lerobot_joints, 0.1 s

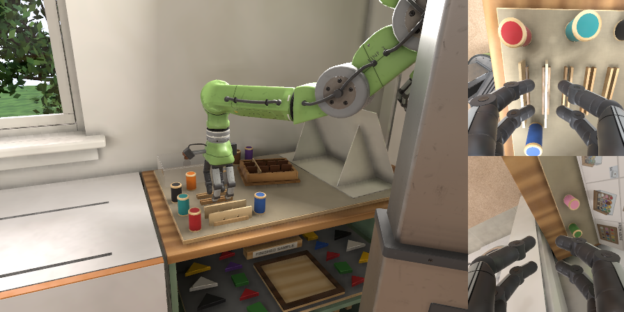R joints -9 37 35 25 159 99 54, 709 -53 250, 22 20 -96, -27 95 14, 24, tips 18 -20 147, 18 20 147, -18 20 147, -18 -20 147. L joints 73 -43 74 56 147 105 -69, 174 491 88, 0 0 -100, 80 60 0, 28, tips 18 22 147, 18 -22 147, -18 -22 146, -18 22 146. Torso joints 835. Base. Camera -588 233 494, 90 26 -35, 28 -96 1
{"right_j1.pos": -9.4, "right_j2.pos": 37.0, "right_j3.pos": 35.5, "right_j4.pos": 24.6, "right_j5.pos": 158.8, "right_j6.pos": 99.2, "right_j7.pos": 54.3, "right_grip.pos": 19, "right_thumb_x.pos": 18.4, "right_thumb_y.pos": -19.8, "right_thumb_z.pos": 146.7, "right_index_x.pos": 18.4, "right_index_y.pos": 19.7, "right_index_z.pos": 146.5, "right_middle_x.pos": -18.4, "right_middle_y.pos": 19.7, "right_middle_z.pos": 146.5, "right_ring_x.pos": -18.4, "right_ring_y.pos": -19.7, "right_ring_z.pos": 146.5, "left_j1.pos": 72.8, "left_j2.pos": -42.9, "left_j3.pos": 74.2, "left_j4.pos": 55.5, "left_j5.pos": 147.2, "left_j6.pos": 104.8, "left_j7.pos": -68.8, "left_grip.pos": 22, "left_thumb_x.pos": 18.5, "left_thumb_y.pos": 21.8, "left_thumb_z.pos": 146.8, "left_index_x.pos": 18.4, "left_index_y.pos": -21.9, "left_index_z.pos": 146.8, "left_middle_x.pos": -18.4, "left_middle_y.pos": -22.0, "left_middle_z.pos": 146.3, "left_ring_x.pos": -18.4, "left_ring_y.pos": 21.9, "left_ring_z.pos": 146.1, "t1.pos": 834.7, "forward.pos": 0.0, "left.pos": 0.0, "turn_left.pos": 0.0}

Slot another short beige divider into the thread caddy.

{"right_j1.pos": -9.4, "right_j2.pos": 37.1, "right_j3.pos": 35.4, "right_j4.pos": 24.5, "right_j5.pos": 158.8, "right_j6.pos": 99.2, "right_j7.pos": 54.3, "right_grip.pos": 19, "right_thumb_x.pos": 18.4, "right_thumb_y.pos": -20.3, "right_thumb_z.pos": 146.1, "right_index_x.pos": 18.4, "right_index_y.pos": 20.0, "right_index_z.pos": 146.6, "right_middle_x.pos": -18.4, "right_middle_y.pos": 20.0, "right_middle_z.pos": 146.6, "right_ring_x.pos": -18.4, "right_ring_y.pos": -20.0, "right_ring_z.pos": 146.6, "left_j1.pos": 72.7, "left_j2.pos": -42.4, "left_j3.pos": 73.2, "left_j4.pos": 55.3, "left_j5.pos": 147.6, "left_j6.pos": 103.8, "left_j7.pos": -68.2, "left_grip.pos": 17, "left_thumb_x.pos": 18.5, "left_thumb_y.pos": 16.8, "left_thumb_z.pos": 146.8, "left_index_x.pos": 18.4, "left_index_y.pos": -16.9, "left_index_z.pos": 146.8, "left_middle_x.pos": -18.4, "left_middle_y.pos": -18.0, "left_middle_z.pos": 147.3, "left_ring_x.pos": -18.4, "left_ring_y.pos": 17.9, "left_ring_z.pos": 147.1, "t1.pos": 834.6, "forward.pos": 0.2, "left.pos": 0.1, "turn_left.pos": 0.0}
